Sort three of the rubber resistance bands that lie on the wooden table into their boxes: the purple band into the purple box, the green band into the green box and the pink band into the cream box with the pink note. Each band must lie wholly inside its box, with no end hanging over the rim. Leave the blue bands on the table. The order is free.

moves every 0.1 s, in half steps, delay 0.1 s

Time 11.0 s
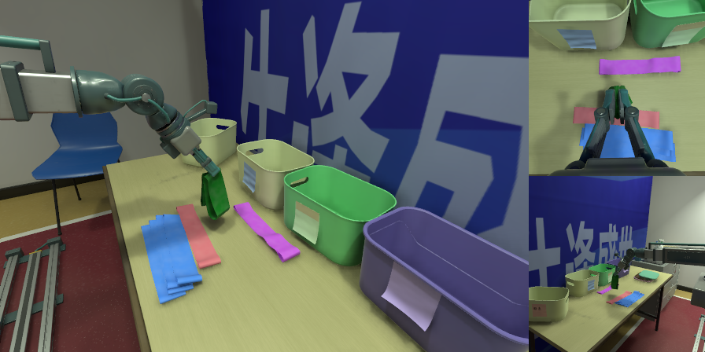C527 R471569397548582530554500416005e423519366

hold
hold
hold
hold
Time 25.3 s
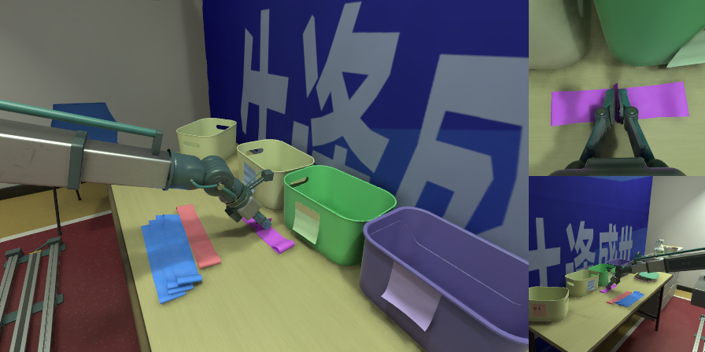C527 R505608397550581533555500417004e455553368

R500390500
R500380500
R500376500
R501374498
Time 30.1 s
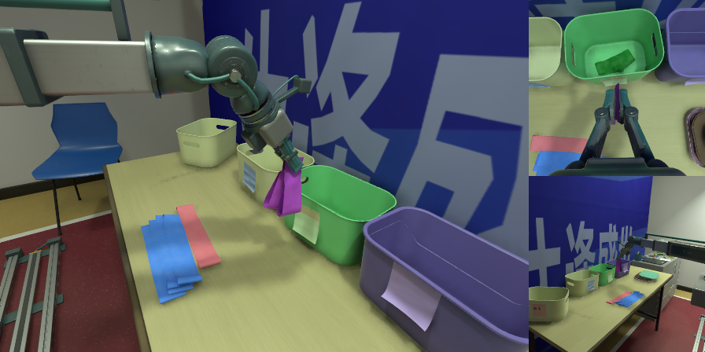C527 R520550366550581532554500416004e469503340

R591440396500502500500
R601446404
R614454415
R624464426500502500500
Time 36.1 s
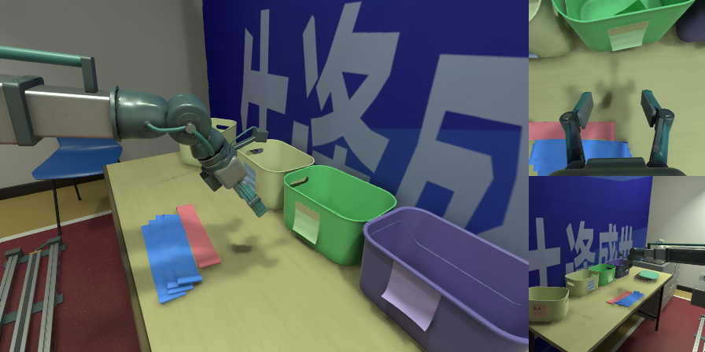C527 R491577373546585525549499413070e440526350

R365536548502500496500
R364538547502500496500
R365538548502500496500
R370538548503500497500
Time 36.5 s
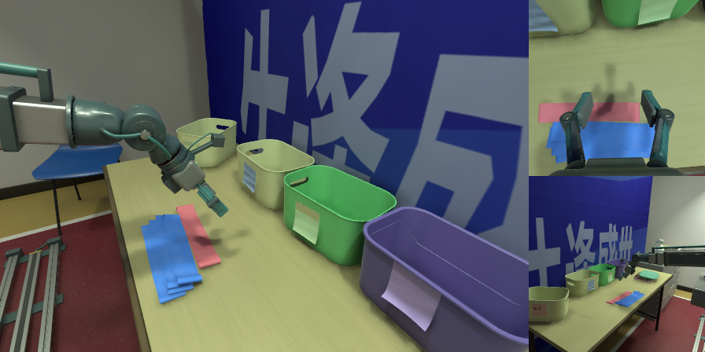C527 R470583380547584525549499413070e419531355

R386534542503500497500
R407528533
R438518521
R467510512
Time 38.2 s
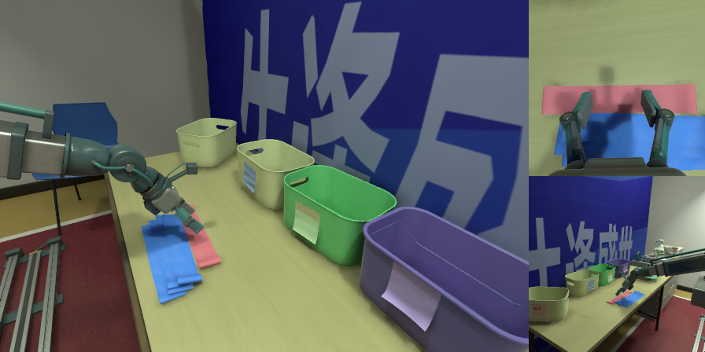C527 R458606391548584526548500412070e412550363

R504534502
R502522501
R500514500500500500460
R500508500500500500460
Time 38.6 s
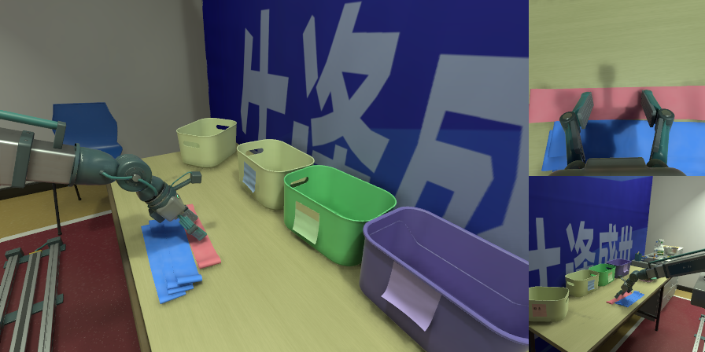C527 R459611392548584526548500412070e413553364

R500506500500500500460
R500502500
R501502503501500503490
R501502503501500503490
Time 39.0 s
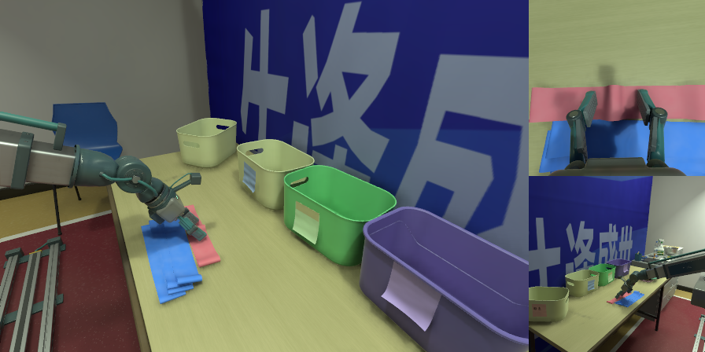C527 R459611391548584526548500412054e413553364

R501500503501500503490
R502500501500500500490
R502502501500500500490
R501502503500500500490
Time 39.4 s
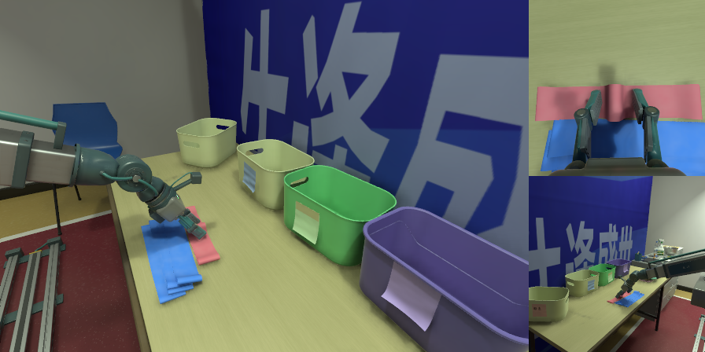C527 R459611392548584526548500412045e413553364

R499502502502498501490
R499504502502498501490
R500504500502500501490
R499504502500500500490
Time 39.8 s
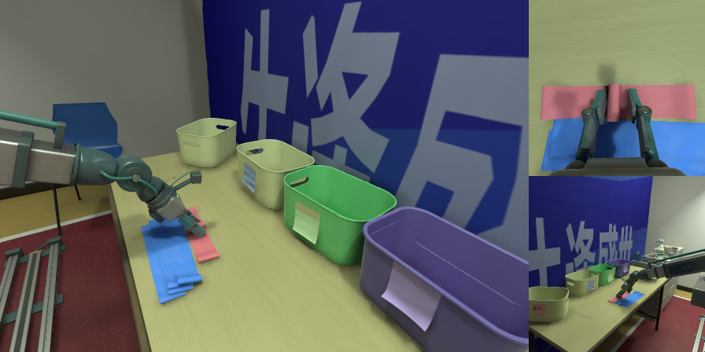C527 R459610391548584526548500412024e413553363

R499504502499500502490
R499504502499500502491
R499504502499500502493
R500504500500500500495
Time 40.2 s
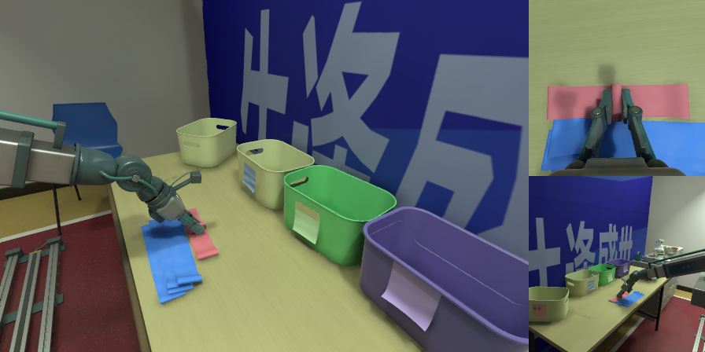C527 R459610392548584526548500412009e413553364

hold
hold
hold
hold
R500504500499500502490
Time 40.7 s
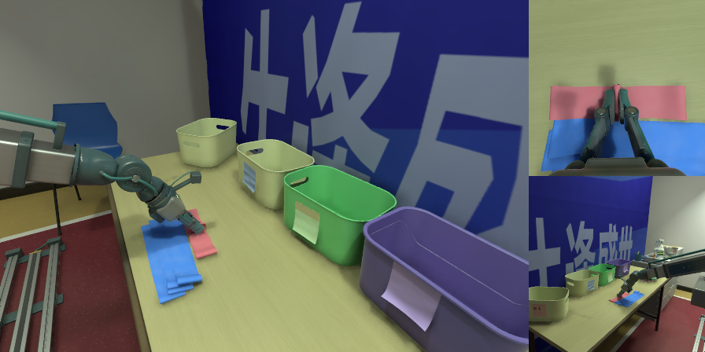C527 R459610392548584526548500412005e413553364

hold
hold
hold
R500480500
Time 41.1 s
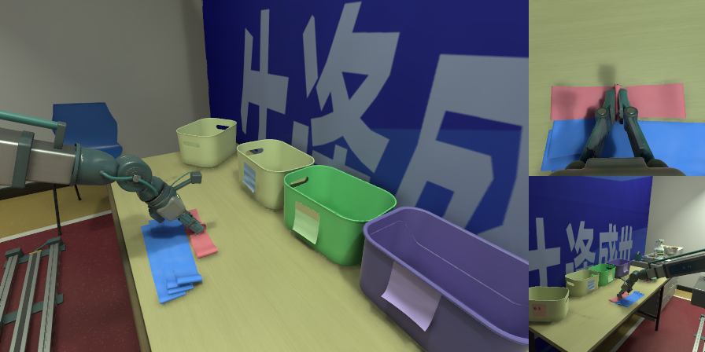C527 R459610392548584526548500412003e413553364

R500456500
R500422500
R500398500
R500382500
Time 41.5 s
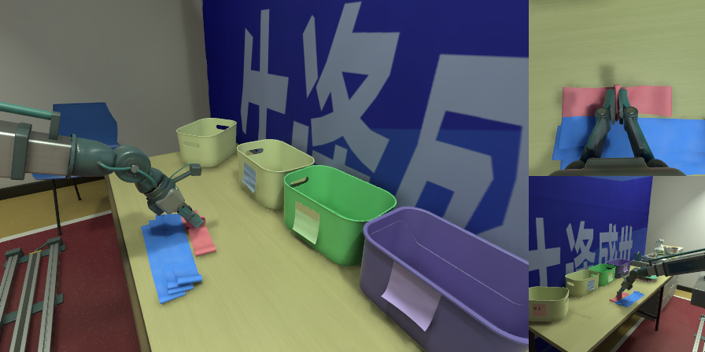C527 R459601392547584526548500412003e413544363

R500376500
R500376500
R500378500
R500388500
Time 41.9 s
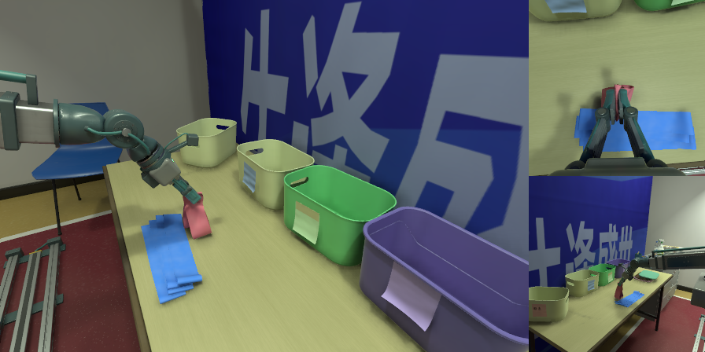C527 R459581392547584526548500412003e412528363

R500404500
R500436500
hold
R500488500
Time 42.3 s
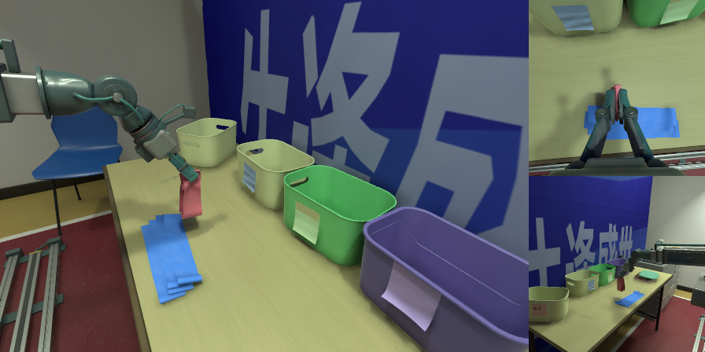C527 R459569392547584526548500412003e412519363

hold
hold
hold
hold
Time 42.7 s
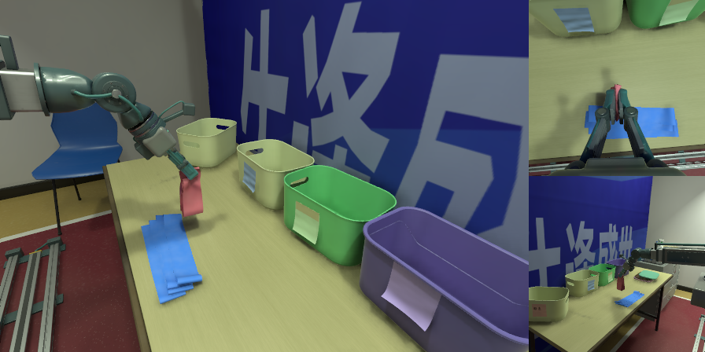C527 R459569392547584526548500412003e412518363

hold
hold
hold
hold
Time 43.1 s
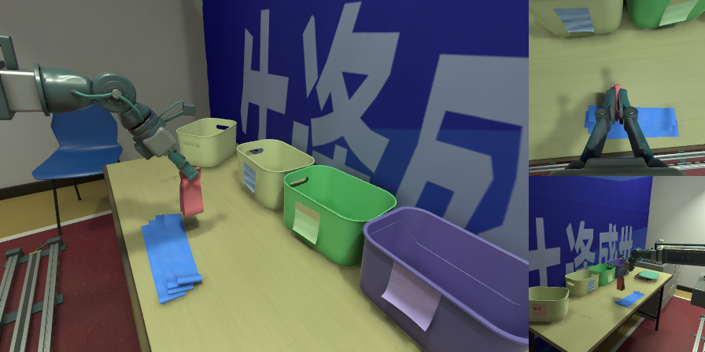C527 R459569392547584526548500412003e412518363

hold
hold
hold
hold
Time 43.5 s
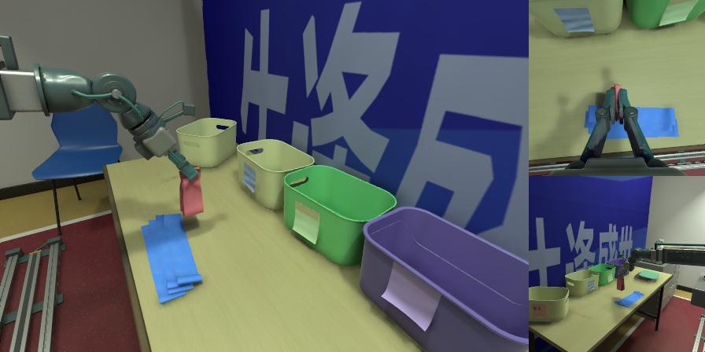C527 R459569392547584526548500412003e412518363

hold
hold
hold
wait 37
R497490527501500498500
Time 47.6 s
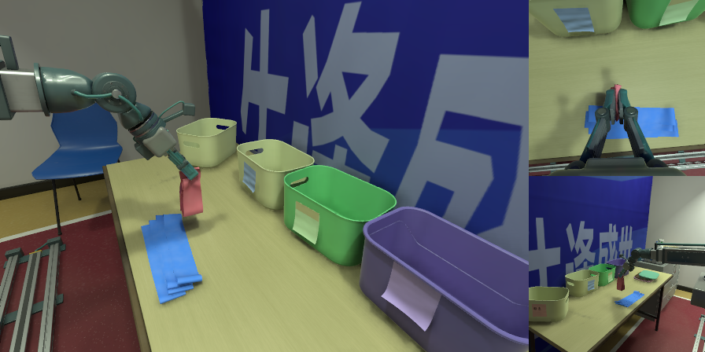C527 R459569392547584526548500412003e412518363

R495478557501498498500
R490464592
R488456617503496499500
R486450631503496497500
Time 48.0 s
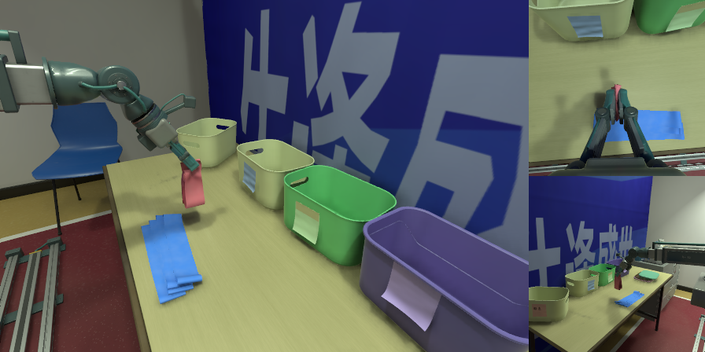C527 R458564403548584527549500413003e411515372

R485446638503494497500
R485446640503494497500
R485446640503494497500
R485446640
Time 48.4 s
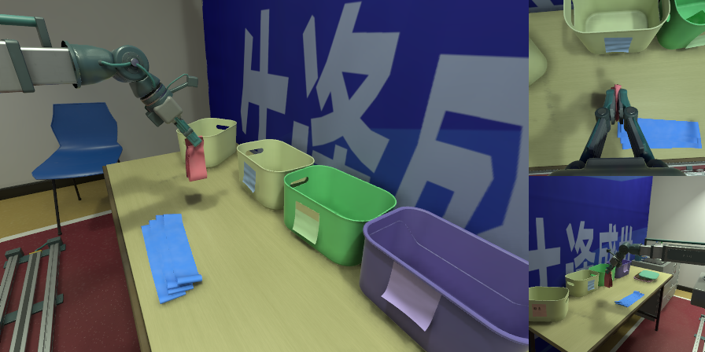C527 R455556425548583529551500414003e411509390

R485446640502496496500
R484448641502494496500
R486450642504494495500
R485454644503494497500
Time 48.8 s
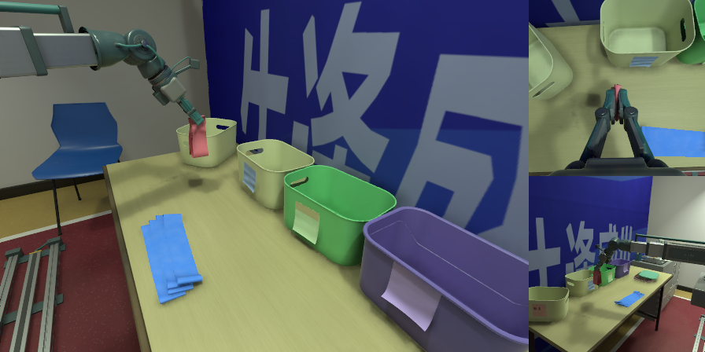C527 R453548447549581531554500416003e410502409

R485456644503494497500
R485460644
R484466646501494498500
R484472646
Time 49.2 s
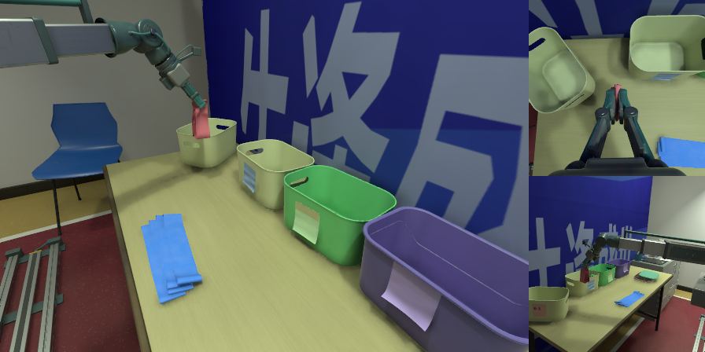C527 R451541469549580533556500417003e409497430

R483476648501494498500
R482482650
R484488650500494500500
R485496649500494500500
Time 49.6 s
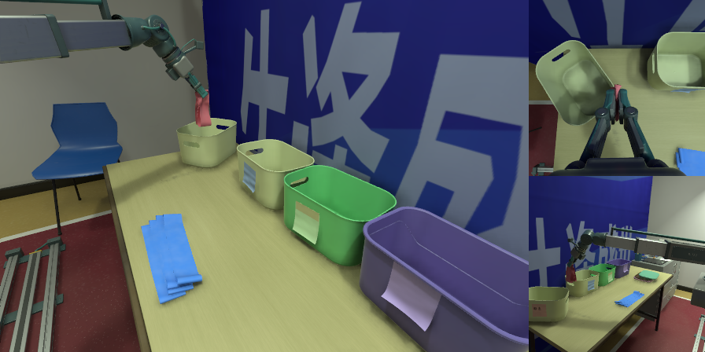C527 R448538493549580534558500418003e408495451

R485504649499494502500
R484520646498494505500
R485538638494494508500
R488572608488496517500
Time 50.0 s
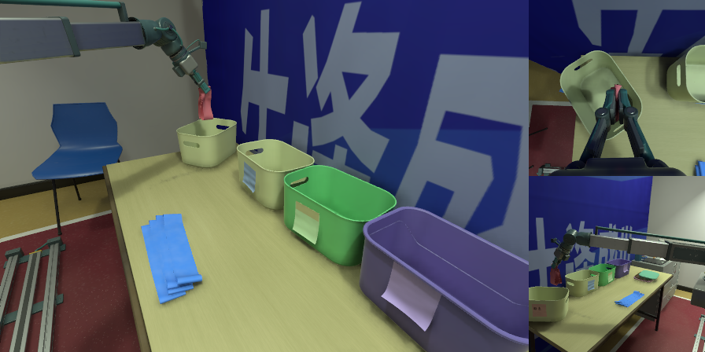C527 R446540516546582535560500420003e409495474

R493604576482498525500
R497630542477498532500
R500642520474498534500
R499648506473498536500
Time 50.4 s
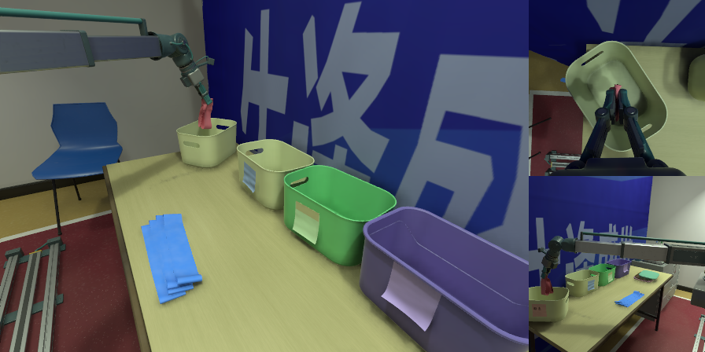C527 R445558525533591526561500421003e415507488

R499646502473500536500
R500636500475500533500
R500620500479500528500
R500600500484500521500
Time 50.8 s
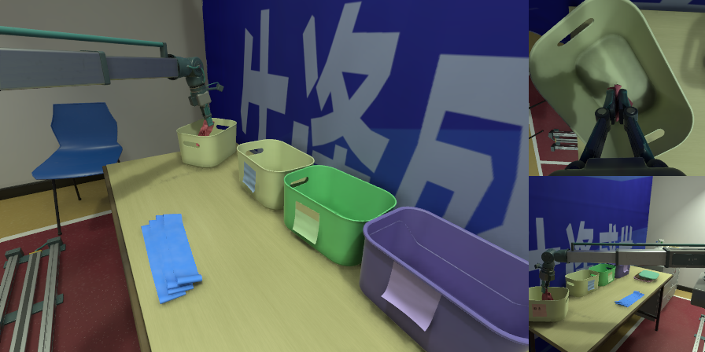C527 R445580526516598513561500421003e425523496

R498584499488500519540
R498558499491500511540
R498536499495500507540
R500518500497500501540
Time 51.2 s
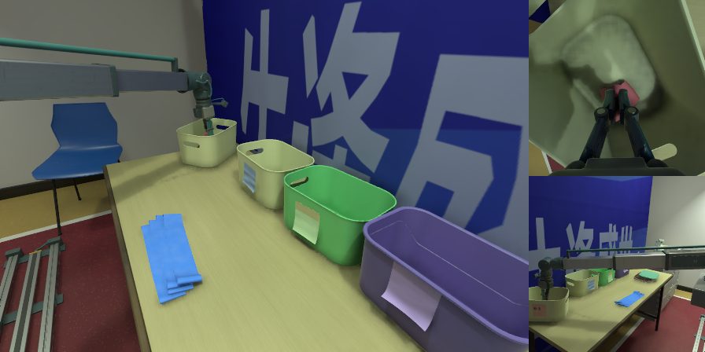C527 R445591526509599507561500421013e429532500

R500506500500500500540
R500502500500500500532
hold
hold
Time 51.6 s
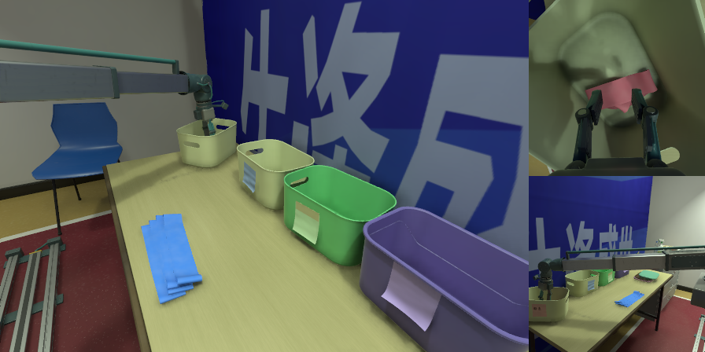C527 R445592526508599507561500421044e429533500

hold
hold
hold
hold
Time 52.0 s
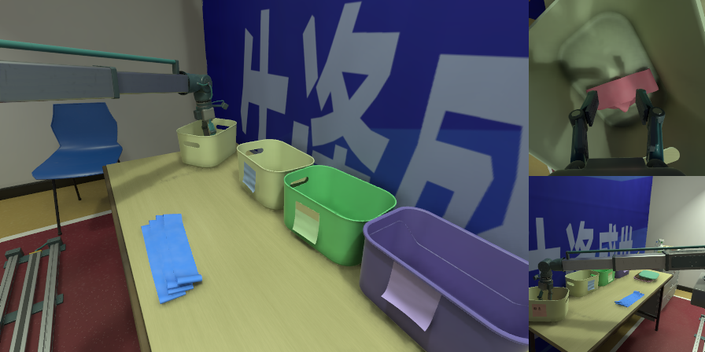C527 R445592526508599507561500421055e429533500

hold
hold
hold
hold
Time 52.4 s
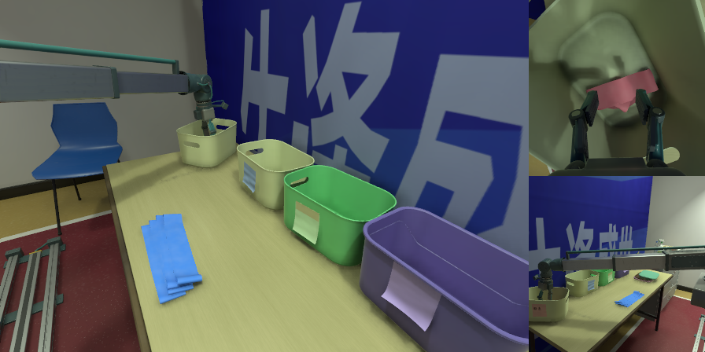C527 R445592526508599507561500421055e429533500

R502472501504500495500
R502442501507500490500
R502404501511500485500
R498382499514500482500
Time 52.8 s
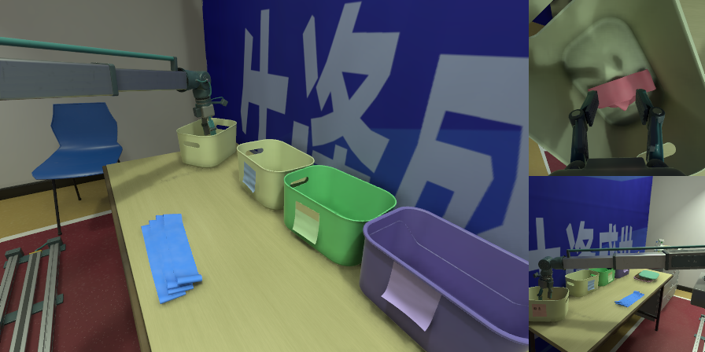C527 R445585526513599510561500421055e427527498

R493368495516500479500
R485362489519500476540
R472364479520500474540
R460372467521500472540
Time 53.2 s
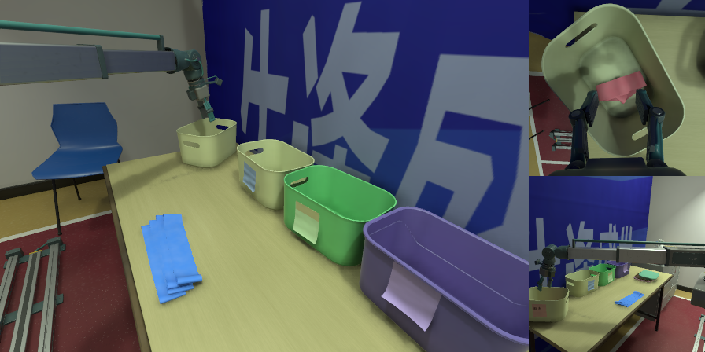C527 R443564525524595519561500421060e419510491

R447382457521500472536
R438396451520500474500
R438414453517500477500
R448436460512500481500
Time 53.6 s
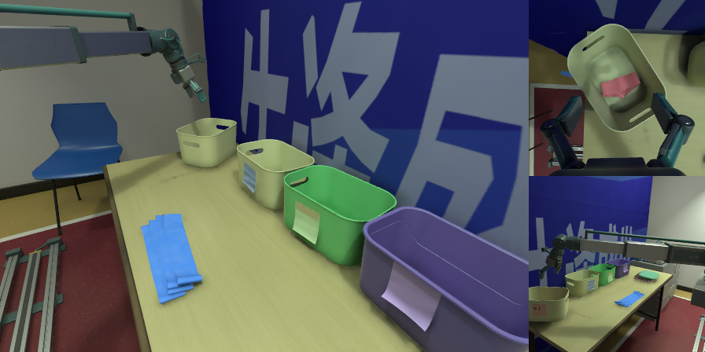C527 R434547517537588529561500421096e403498478

R466460474509500489500
R482482486505500493500
R493494495
R498498499
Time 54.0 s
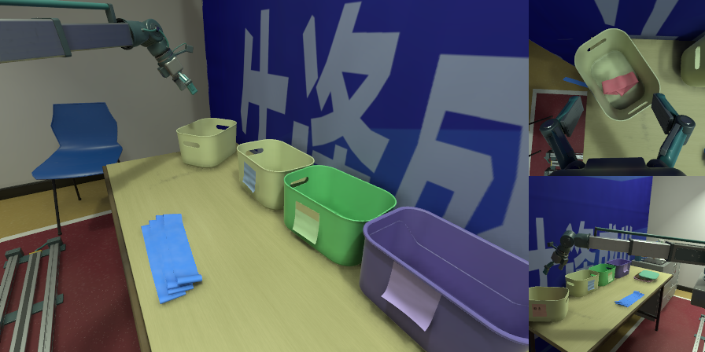C527 R430542514542585532561500421096e397495473

hold
hold
hold
hold
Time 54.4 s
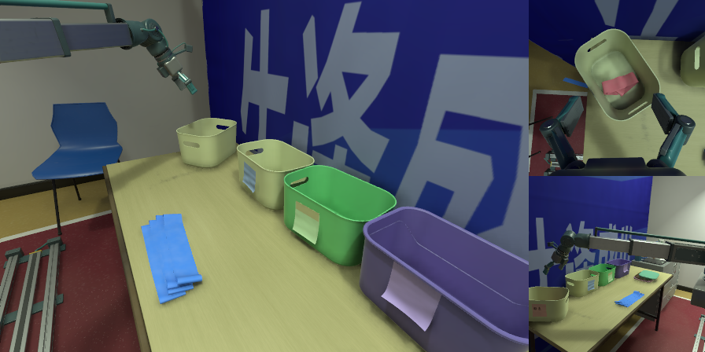C527 R430542514542585532561500421096e397495473

hold
hold
hold
hold
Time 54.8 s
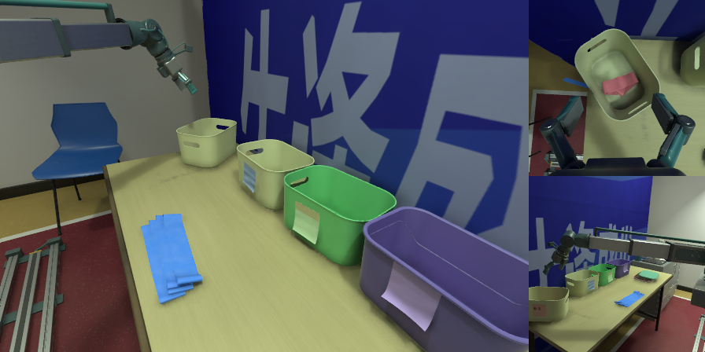C527 R430542514542585532561500421096e397495473

done
